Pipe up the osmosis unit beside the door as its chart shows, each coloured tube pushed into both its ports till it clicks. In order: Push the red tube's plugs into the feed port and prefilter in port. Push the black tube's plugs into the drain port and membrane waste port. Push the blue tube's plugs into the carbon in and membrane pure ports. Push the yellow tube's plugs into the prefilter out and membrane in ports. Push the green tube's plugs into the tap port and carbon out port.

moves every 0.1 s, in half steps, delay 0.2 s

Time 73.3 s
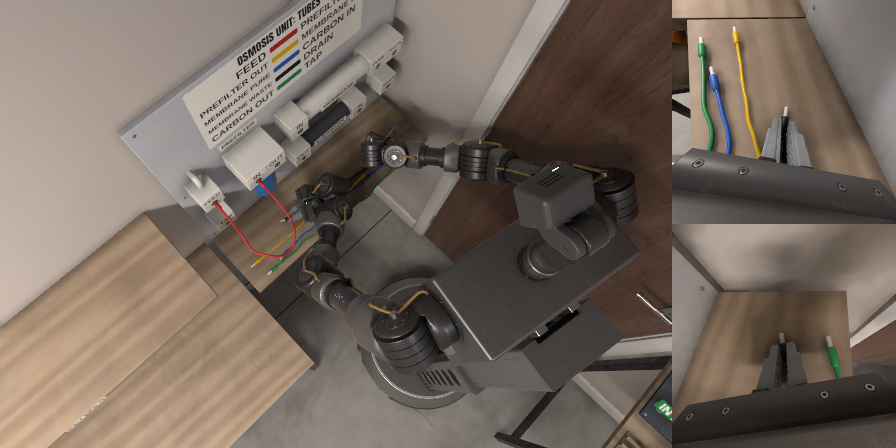C572 R551864444534573560587500451009e603797393 L467864374435573480470499595009e494804312

R498440496498508499500 L506470501503514499500
R493424489497506501500 L519460504506518497500
R485422482496502502500 L529456506510520494500
R474428478494494503500 L548454510514522488500
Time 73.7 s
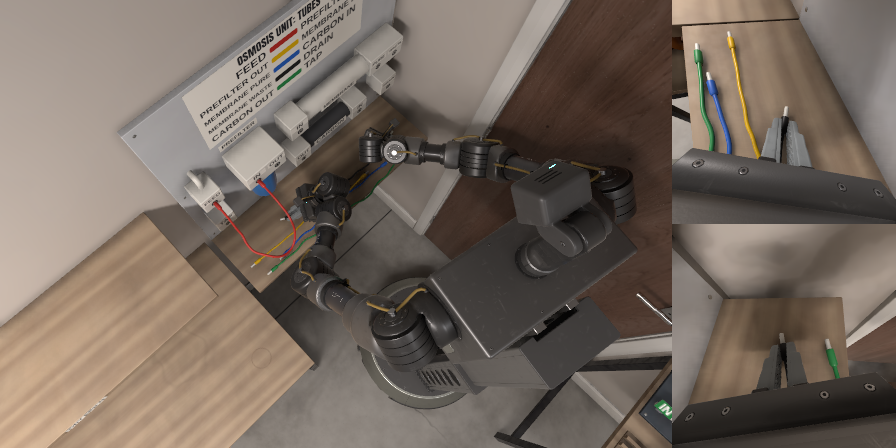C572 R550858444536573558585499448009e604797395 L467861374434573483475500597009e491803309

R466440471491486504500 L562456513519522483500
R458448466490480506500 L571458517523520481500
R455456462488476505500 L579460516525520477500
R457458463488474505500 L583460521523520476500
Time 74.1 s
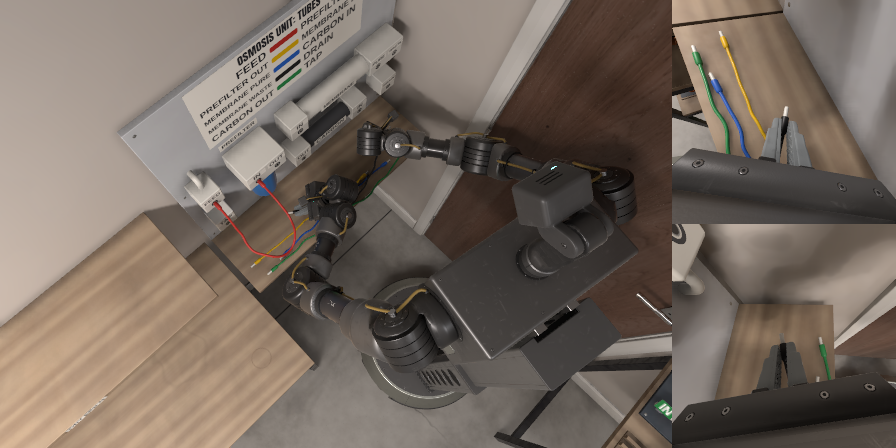C572 R546843440532577556587499451009e605796396 L476852376439579500490491599009e486804303

R464458467489472503500 L583464525522518478500e523518488
R472452477492470502500 L582472539525516482500e524514503
R483450490494468499500 L583480549526514487500
R497448501498464496500 L583490560526514492500
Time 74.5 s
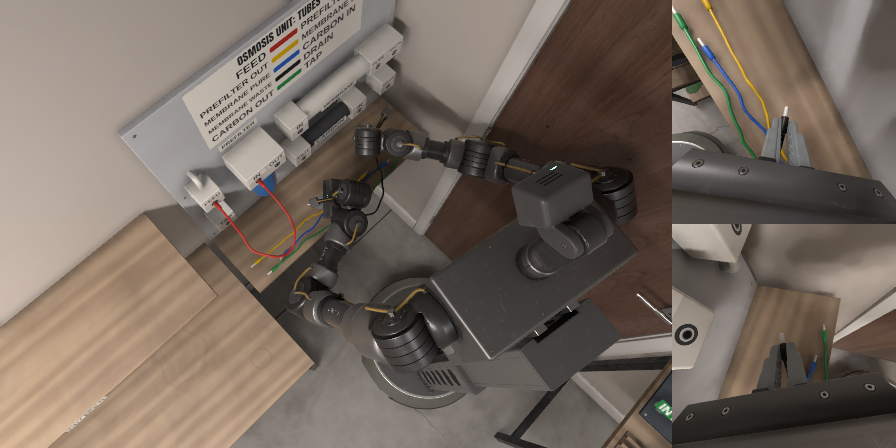C572 R537834433520582554595499467009e603797393 L492844380453585521500476597009e489807298

R508444510503462495500 L579492570527514497500
R513442513505462496500e530508513 L580498577529514498500
R516442516506462494500 L580498577529512498500
R516442516506462494500 L580500577530514497500
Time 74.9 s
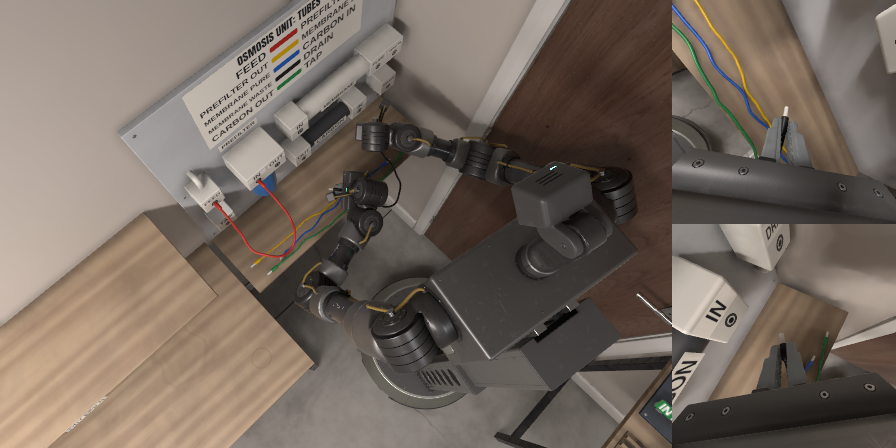C572 R536824432508582556600497492009e606799393 L508842391461583541508459591009e494808303

R516442516506462494500 L577498578530514497500
R518442517508464495500 L574494579530514497500e539496539
R520440521508466495500 L572486579530514497500
R524442526508468495500 L567476579533516496500
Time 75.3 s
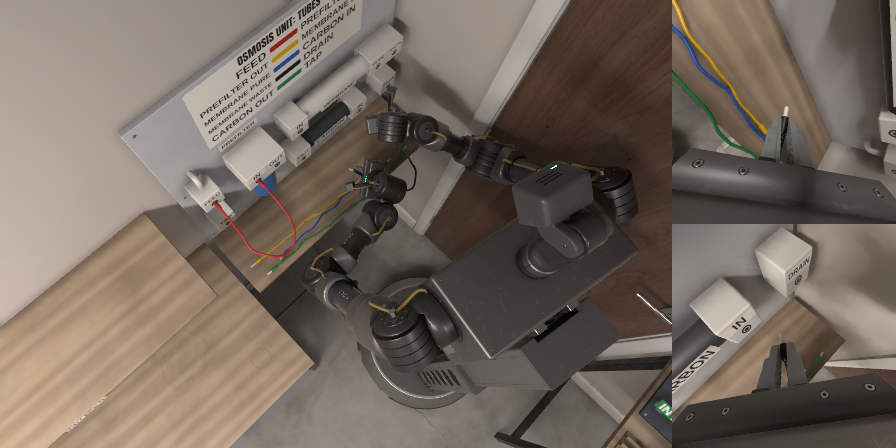C572 R539812435495580559598493518009e611801394 L524841407466573560515442580009e498806312

R527442530509468493500 L562466580533518496500
R528442535511470493500 L555458581534518494500
R532442537511472493500 L552452582535520495500
R533442538511474493500 L550450581536520494500
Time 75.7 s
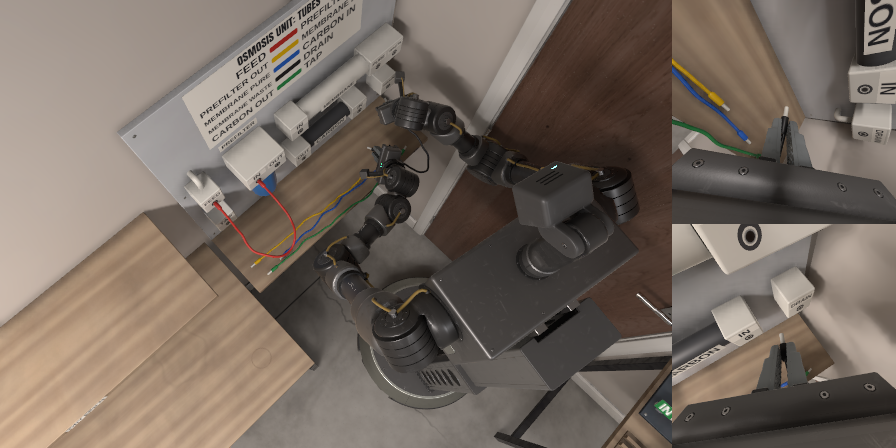C572 R543800440483578561591488540009e612803393 L538837423475559577521426564009e506805320

R533442538511474493500 L550450581535520493500
R529444538512474495500 L547450579533522491500
R524450538512476495500 L540456574528520491500
R514458536509480496500 L526464566524516491500
